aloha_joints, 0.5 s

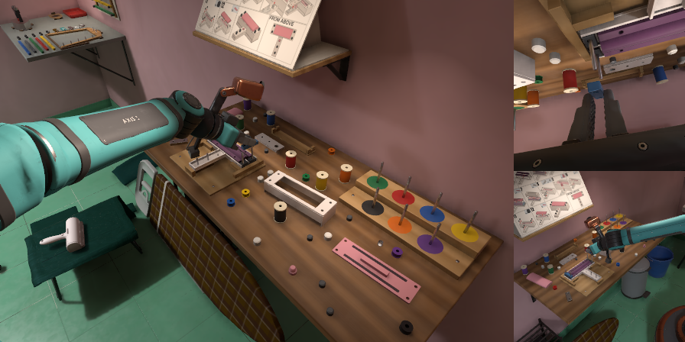R joints -30 -6 115 -51 37 69, 683 238 95, 78 -9 -63, 11 99 -1, 13. Camera 214 -334 588, 51 59 -63, 74 -67 -3
[-0.521, -0.103, 2.013, -0.884, 0.641, 1.197, 0.12]

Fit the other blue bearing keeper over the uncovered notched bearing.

[-0.517, -0.112, 2.033, -0.855, 0.587, 1.142, 0.07]
